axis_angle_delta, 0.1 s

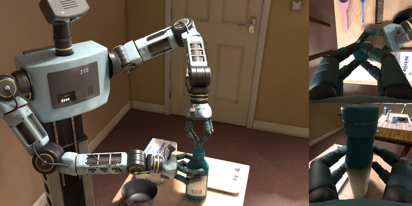R 523 249 1010, 53 82 -21, 84 -54 0, 43, tips 19 -28 130, 19 31 131, -19 30 131, -19 -30 131. L 525 244 1132, 26 -21 -94, -85 -52 -12, 0, tips 19 5 131, 19 -8 130, -19 -8 130, -19 6 129. Camera 1217 -472 1795, -70 54 -46, 61 79 -1

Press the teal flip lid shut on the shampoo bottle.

right position: -0.5 -0.5 0.2; rotation: 0.80 -0.52 0.28 0.1; gripper: 5.7; thumb: 0.0 -1.2 0.0; index: 0.0 1.1 0.0; middle: 0.0 1.1 0.0; ring: 0.0 -1.1 0.0
left position: -1.0 0.5 4.6; rotation: -0.82 -0.51 -0.27 0.2; thumb: 0.0 0.6 0.2; index: 0.0 -0.4 0.1; middle: 0.0 -0.5 0.1; ring: 0.0 0.6 0.2
